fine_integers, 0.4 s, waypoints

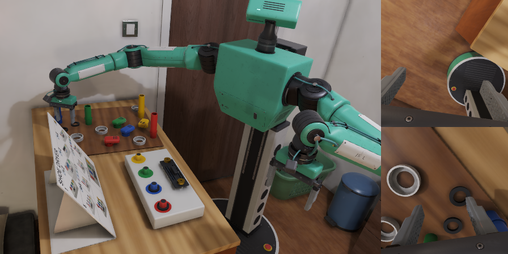R 597 -644 83, -2 1 -100, 57 -82 -2, 62. L 453 397 281, 0 0 -100, 0 -100 0, 110. Base. Camera 1152 627 833, -65 -58 -49, -70 70 11
59746,-64413,8265,-29840,-9403,331,6195,45343,39661,28087,-31367,14,56,11000,0,0,0

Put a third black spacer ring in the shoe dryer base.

60038,-67413,7506,-29667,-10065,231,6195,45354,39663,28084,-31376,14,76,11000,0,12,4
